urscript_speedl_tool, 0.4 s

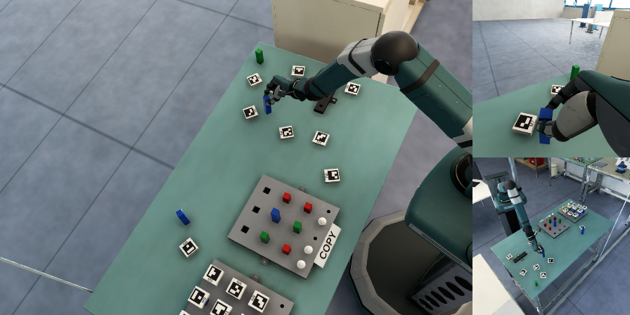R -71 1212 849, -61 78 -11, -17 1 99, 8, tips 15 30 124, 16 61 125, 6 45 63. Base. Camera 1322, -13 88 45, 99 15 0

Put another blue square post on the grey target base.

speedl(in_tool([0.081, -0.245, 0.064, 0.25, 0.01, -0.26]), a=5)
rq_move(255)
set_thumb([0.000, 0.000, 0.000])
set_index([0.000, 0.000, 0.000])
set_middle([0.000, 0.000, 0.000])
set_base([0.000, 0.000, 0.000])
